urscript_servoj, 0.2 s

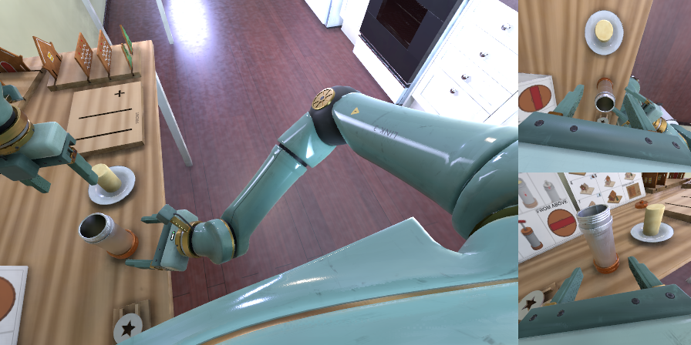R joints 69 6 -127 99 -20 -52 -55, 344 151 61, 43 82 -38, 89 -46 1, 82. L joints 83 47 -83 108 120 -112 -94, 439 213 203, -1 0 -100, -19 -98 0, 73. Torso joints 426. Base. Camera 103 -26 589, 49 -20 -85, -37 -93 0
servoj([1.2107, 0.0982, -2.2237, 1.7294, -0.3489, -0.9103, -0.9572]) # right
rq_move(64) # right
servoj([1.4429, 0.8150, -1.4436, 1.8786, 2.0969, -1.9597, -1.6346]) # left
rq_move(86) # left
set_torso([0.426])
set_base([0.000, 0.000, 0.0000])

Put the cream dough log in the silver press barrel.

servoj([1.2102, 0.1015, -2.2236, 1.7352, -0.3518, -0.9129, -0.9570]) # right
servoj([1.4464, 0.7130, -1.4292, 1.6287, 2.0702, -1.9552, -1.6737]) # left
rq_move(100) # left
set_base([0.000, 0.000, -0.0003])
